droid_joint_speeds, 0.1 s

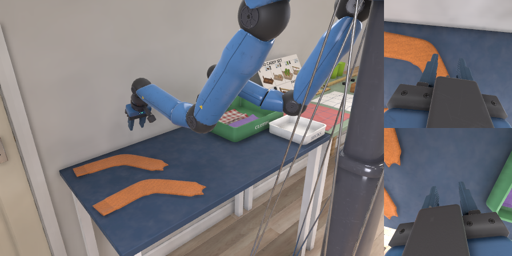R joints -26 18 95 1 -95 -2, 550 13 971, 27 14 -95, 46 -89 0, 43. L joints 5 28 76 6 -74 -12, 709 252 971, 50 -5 -87, -11 -99 0, 40. Torso joints 766. Base. Camera -372 781 1477, 72 -56 -41, -62 -78 -4

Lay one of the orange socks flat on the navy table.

[0.00, 0.00, 0.00, 0.00, 0.00, 0.00, 0.55, 0.00, 0.00, 0.00, 0.00, 0.00, 0.00, 0.57, 0.000, 0.026, 0.272, -0.01]
